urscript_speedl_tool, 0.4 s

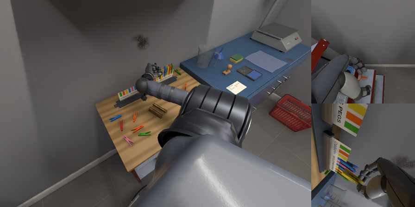R 31 491 636, 79 22 57, -60 7 80, 8, tips 15 34 124, 23 58 125, 6 56 125, -10 43 56, -22 42 51. L -610 453 -109, 0 100 0, 93 0 -35, 36, tips 15 -21 124, 24 -72 125, 6 -73 125, -10 -40 66, -21 -39 60. Base. Head -58 52. Camera 664, 0 79 62, 100 0 0

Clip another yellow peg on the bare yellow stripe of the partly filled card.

speedl(in_tool([0.002, 0.108, -0.075, 0.06, -0.28, 0.26]), a=5) # right
rq_move(255) # right
set_thumb([0.000, 0.000, 0.000]) # right
set_index([0.000, 0.000, 0.000]) # right
set_middle([0.000, 0.000, 0.000]) # right
set_ring([0.000, 0.000, 0.000]) # right
set_little([0.000, 0.000, 0.000]) # right
speedl(in_tool([0.000, 0.000, 0.000, 0.00, 0.00, 0.00]), a=5) # left
rq_move(159) # left
set_thumb([0.000, 0.000, 0.000]) # left
set_index([0.000, 0.000, 0.000]) # left
set_middle([0.000, 0.000, 0.000]) # left
set_ring([0.000, 0.000, 0.000]) # left
set_little([0.000, 0.000, 0.000]) # left
set_base([0.000, 0.000, 0.000])
set_head([0.00, 0.00])
